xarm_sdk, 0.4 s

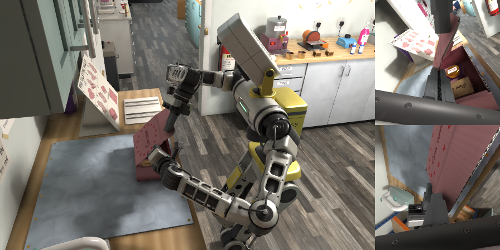R 424 49 205, 47 29 -83, -70 -45 -55, 0. L 471 86 147, 15 -98 -15, -68 1 -73, 3. Base. Camera 537 994 842, -16 -82 -55, -98 19 1
right.set_servo_cartesian([424.2, 49.1, 205.2, -146.6, -0.5, -57.3])
right.set_gripper_position(0)
left.set_servo_cartesian([471.2, 85.8, 147.2, -101.7, -41.6, -163.6])
left.set_gripper_position(23)
base.move(0.0, 0.0, 0.0)

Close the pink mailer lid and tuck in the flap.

right.set_servo_cartesian([406.5, 48.9, 135.8, -146.8, -0.1, -56.7])
left.set_servo_cartesian([463.8, 87.2, 134.4, -98.7, -35.2, -165.0])
left.set_gripper_position(3)
